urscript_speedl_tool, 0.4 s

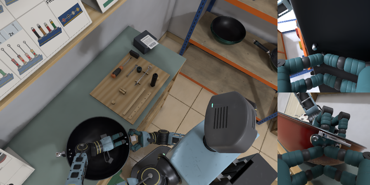R 20 1039 256, -96 -23 -17, -7 -38 92, 0, tips 19 -7 109, 19 8 109, -19 6 111, -19 -7 112. L 20 1017 268, 87 26 41, -32 94 7, 0, tips 19 7 109, 19 -7 109, -19 -6 109, -19 5 108. Base. Camera 1090, 8 88 46, 100 -9 0

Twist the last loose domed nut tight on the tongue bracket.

speedl(in_tool([0.000, 0.000, 0.000, 0.00, 0.00, 0.00]), a=5) # right
rq_move(254) # right
set_thumb([0.000, 0.000, 0.000]) # right
set_index([0.000, 0.000, 0.000]) # right
set_middle([0.000, 0.000, 0.000]) # right
set_ring([0.000, 0.000, 0.000]) # right
speedl(in_tool([0.015, -0.036, -0.001, 0.33, 0.14, 2.00]), a=5) # left
rq_move(254) # left
set_thumb([0.000, -0.001, -0.003]) # left
set_index([0.000, 0.006, -0.006]) # left
set_middle([0.000, 0.006, -0.005]) # left
set_ring([0.000, -0.006, -0.005]) # left
set_base([0.000, 0.000, 0.000])
